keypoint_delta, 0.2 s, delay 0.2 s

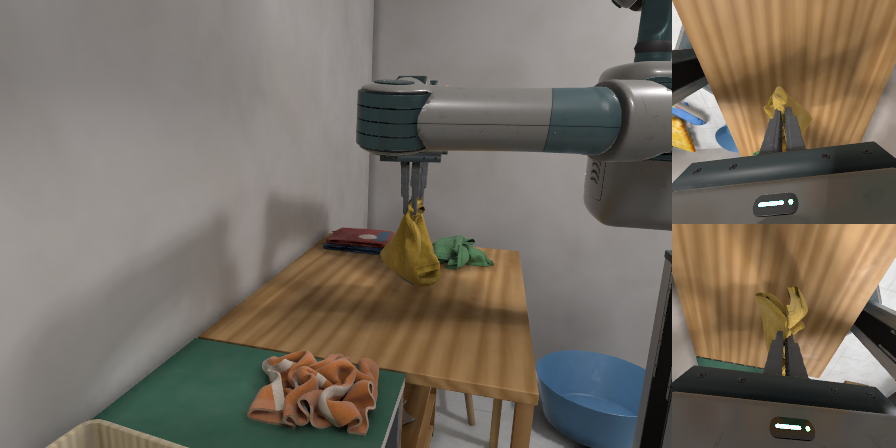R 206 243 1233, -6 98 -21, 97 1 -22, 6. L 173 241 1127, 6 98 20, -97 2 22, 7. Base. Camera 1254, 0 24 97, 100 -1 0

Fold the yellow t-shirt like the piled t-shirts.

R498513501505500498496500500 L498513499496500502505500500 B500500500
